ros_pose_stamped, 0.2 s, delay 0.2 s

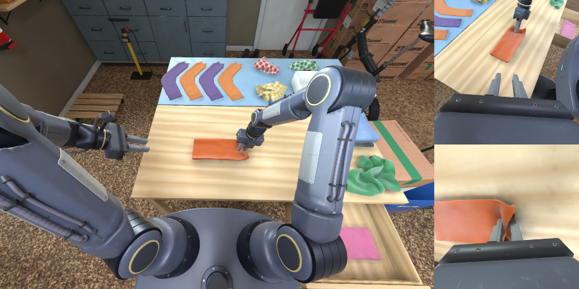R 479 -105 818, 0 23 -97, 0 -97 -23, 15. L 362 272 1009, 30 -64 -71, -91 -42 0, 25. Base. Camera 42 3 1528, 54 2 -84, 3 -100 0
right_pose: {position: {x: 0.4787, y: -0.1047, z: 0.8179}, orientation: {x: -0.993, y: -0.001, z: -0.001, w: 0.117}}
right_gripper: {position: 0.0151}
left_pose: {position: {x: 0.3621, y: 0.2721, z: 1.0092}, orientation: {x: 0.779, y: -0.497, z: 0.323, w: 0.206}}
left_gripper: {position: 0.0253}
base: {forward: 0.0000, left: 0.0000, turn_left: 0.000}

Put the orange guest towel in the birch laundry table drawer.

right_pose: {position: {x: 0.4777, y: -0.1012, z: 0.8153}, orientation: {x: -0.991, y: 0.000, z: -0.001, w: 0.130}}
right_gripper: {position: 0.0061}
left_pose: {position: {x: 0.3624, y: 0.2721, z: 1.0090}, orientation: {x: 0.779, y: -0.497, z: 0.322, w: 0.207}}
base: {forward: 0.0001, left: 0.0000, turn_left: 0.000}
